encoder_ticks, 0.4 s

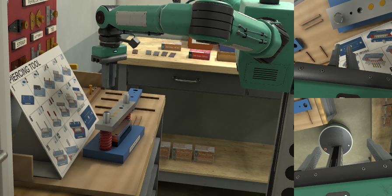R joints 119 51 -86 123 -60 101 -104, 409 -202 341, 0 0 -100, 0 -100 0, 110. L joints 120 62 -120 104 -78 84 6, 557 382 181, 0 1 -100, 54 84 0, 15. Torso joints 615. Base. Camera 253 1670 566, 13 -94 -31, -99 -16 6
3407,2631,1069,3453,1371,3199,865,110,3414,2749,680,3235,1164,3001,2116,15,615,0,0,2048

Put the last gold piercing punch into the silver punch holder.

3409,2631,1070,3452,1373,3200,864,110,3377,2596,685,3189,1205,2941,2398,23,613,0,0,2048
